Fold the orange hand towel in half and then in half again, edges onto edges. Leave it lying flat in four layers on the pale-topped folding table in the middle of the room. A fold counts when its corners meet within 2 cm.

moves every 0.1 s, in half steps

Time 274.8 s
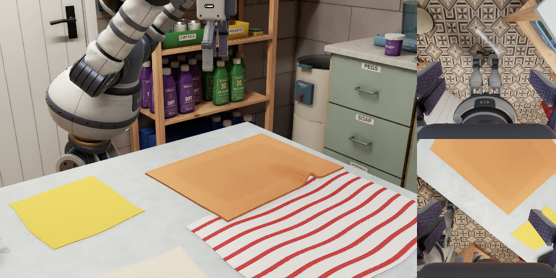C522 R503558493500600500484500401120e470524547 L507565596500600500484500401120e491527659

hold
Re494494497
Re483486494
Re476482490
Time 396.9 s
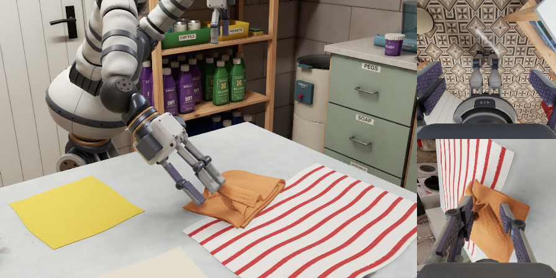C522 R498602437569564466444577529042e451527512 L507565596500600500484500401120e491526659

R497502499491500484500
R499498498497500495500
hold
hold
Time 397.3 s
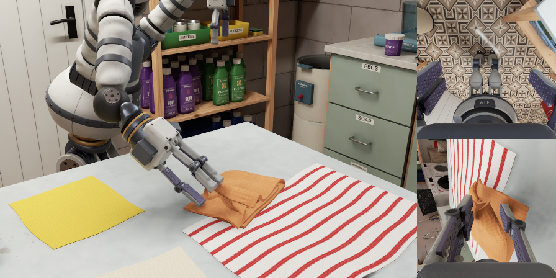C522 R498602437573557463449582526042e451528512 L507565596500600500484500401120e491526659

hold
hold
R502500499500500500493e511504503
R502500499500500500486e516506505
R500504500e516506505
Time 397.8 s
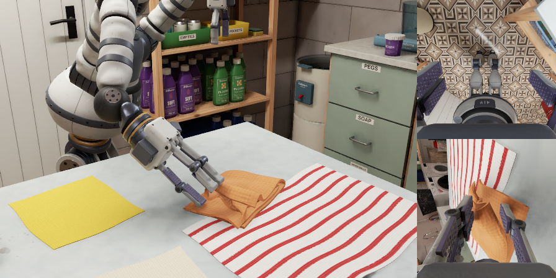C522 R498603437573557463449582526042e452528512 L507565596500600500484500401120e491527659

R499504503500500500479e515506503
R496506502e515506503
R496506502500500500490e515508503
R498506501500500500490e515508503
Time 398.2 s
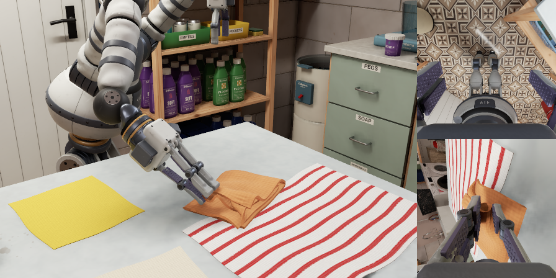C522 R498603438573557463449582526018e456530513 L507565596500600500484500401120e491526659

R498506501500500500494e515508503
R496504502500500500494e515508503
R495506503e515508503
R496508502e512508500
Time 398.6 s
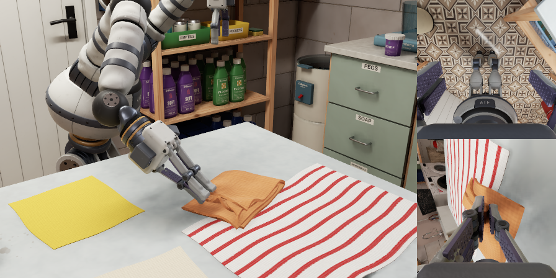C522 R497604438573557463449582526007e459531514 L507565596500600500484500401120e491526659

R496506500e513508502
hold
R498504501
hold
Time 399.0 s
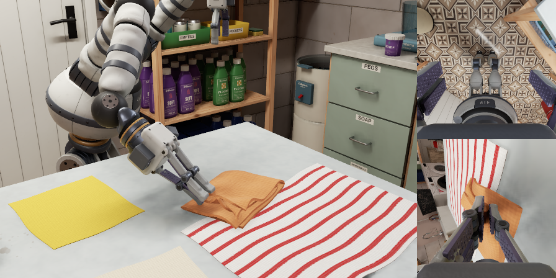C522 R497605438573557463449582526007e461532514 L507565596500600500484500401120e491526659

hold
R496492500504498511500e519504514
R492484502511498524500e537510525
R495482503512500530500e535508526
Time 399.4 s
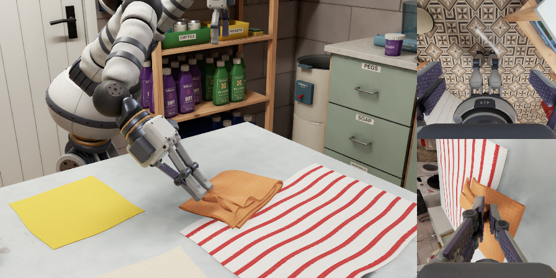C522 R496603439567566467441575530006e464533516 L507565596500600500484500401120e491526659

R496484502511500528500e527508520
R496488500513500527500
R497492499513500527490
R497492499512500525500
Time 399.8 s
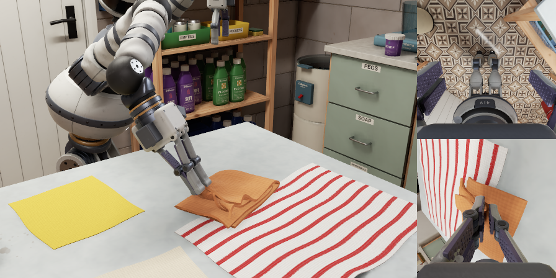C522 R495600439552581474427558536006e469536519 L507565596500600500484500401120e491526659

R498492501511500524500
R498494501506500515500
R500498500503500505500
hold
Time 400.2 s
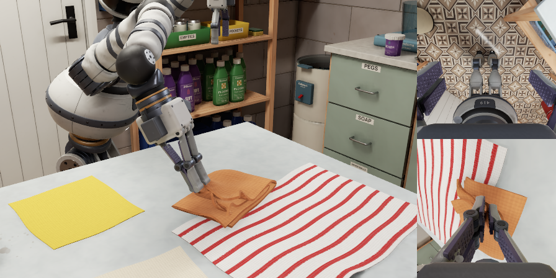C522 R495599439544587477422550539004e471538519 L507565596500600500484500401120e491526659

hold
hold
hold
R504492503498502513500
R507484505494504526500
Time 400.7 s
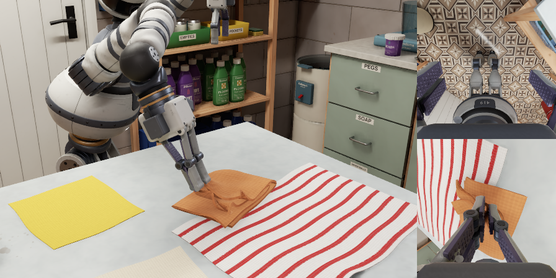C522 R495599439542588477421548539004e472538519 L507565596500600500484500401120e491526659

R508482507493504533500
R508482507495506532500
R508484507496506530500
R508484507494504531500
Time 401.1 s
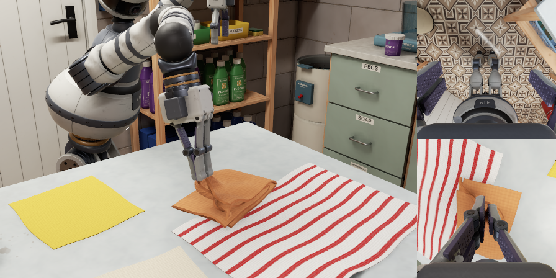C522 R497594441516594472413527541004e478543524 L507565596500600500484500401120e491526659

R508486507496504530500
R507488508498504529500
R503494505498504517500
hold
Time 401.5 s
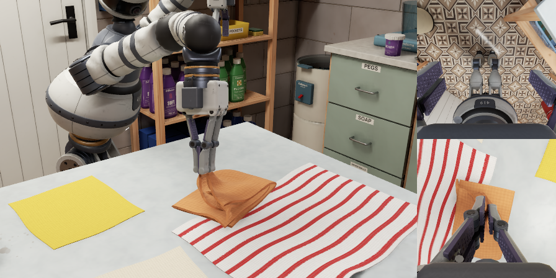C522 R498592442500595469411514543004e481547524 L507565596500600500484500401120e491526659

hold
hold
R500498504500506509500
R500494512500512516500
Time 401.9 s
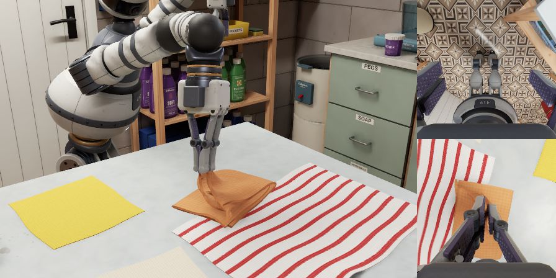C522 R498592443495595469412510546004e481548524 L507565596500600500484500401120e491526659

R500494516502516520500
R498496517502518520500
R498496517499516519500
R499496514500514516500
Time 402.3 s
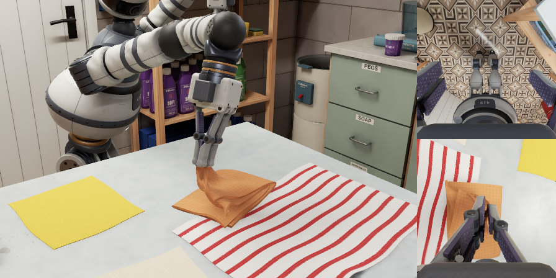C522 R498591446480594471417500555004e483552523 L507565596500600500484500401120e491526659

R499498510500510509500
hold
hold
hold
hold
